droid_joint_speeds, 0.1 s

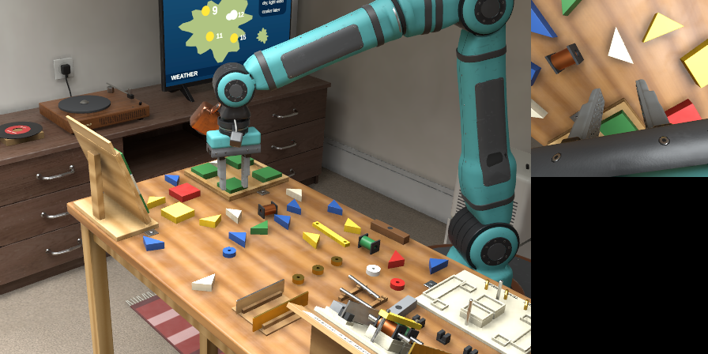R joints 24 7 106 3 67 79, 650 -249 68, 1 4 -100, 97 -24 0, 40. Base. Camera 1343 897 702, -51 -75 -42, -83 55 3

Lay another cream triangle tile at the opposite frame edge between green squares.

[-0.14, 0.01, 0.06, -0.07, -0.10, -0.36, 0.64, 0.000, 0.000, 0.00]
